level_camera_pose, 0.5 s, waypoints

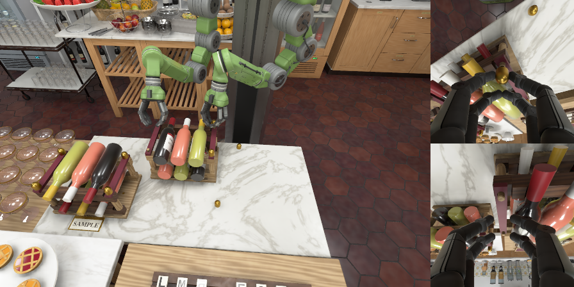R -254 600 686, -5 84 -54, 100 0 -9, 27, tips 18 -21 147, 18 21 147, -18 21 147, -18 -21 146. L -12 607 690, -17 95 -24, 83 0 -56, 18, tips 18 17 147, 18 -18 146, -18 -6 143, -18 7 143. Base. Camera 809, 0 73 69, 100 0 0
R436650421495584446600500491027t500500500i500500500m500500500r500500500 L497652422483595476583500444018t500500500i500500500m500500500r500500500 B500500500

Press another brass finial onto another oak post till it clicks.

R437650421495584446600500491027r500501500 L498654423483595476583500444005t500499499i500504499m500493503r500507503
